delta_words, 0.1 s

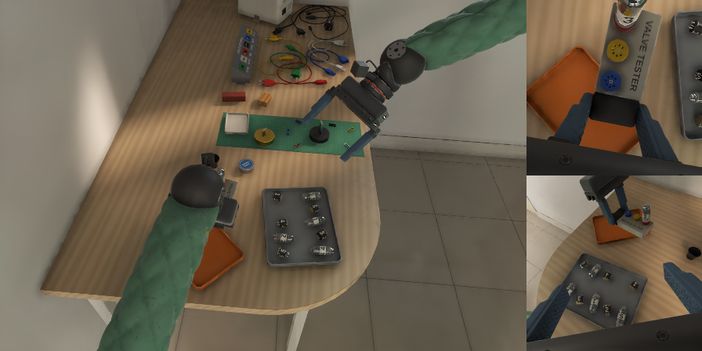R 153 549 594, -67 64 -38, -59 -15 79, 110. L -85 686 473, 3 93 38, 97 6 -23, 49. Camera 781, 2 75 66, 100 -3 0

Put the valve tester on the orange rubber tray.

R away 1 L left 3 down 9 near 10 tipnear 1 ccw 9 tipright 1 close 10
